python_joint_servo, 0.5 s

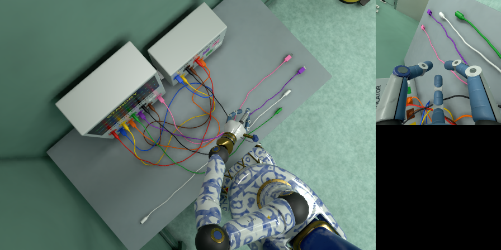R joints -66 57 -60 138 141 -17 137, 400 -142 90, 18 -83 -53, -8 53 -84, 27, tips 0 -21 147, 19 11 147, -19 11 147. Torso joints 566. Base. Camera 454 126 1274, 6 -5 -100, -66 -75 0
arm.servo_j([-1.156, 0.995, -1.047, 2.405, 2.469, -0.299, 2.388])
arm.gripper.move(0.027)
arm.move_thumb(0.000, -0.021, 0.147)
arm.move_index(0.019, 0.011, 0.147)
arm.move_middle(-0.019, 0.011, 0.147)
torso.move(0.566)
base.move(0.000, 0.000, 0.000)

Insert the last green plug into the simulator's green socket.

arm.servo_j([-0.817, 0.959, -0.972, 2.416, 2.486, -0.309, 2.408])
arm.move_index(0.019, 0.010, 0.147)
arm.move_middle(-0.019, 0.010, 0.147)
torso.move(0.562)
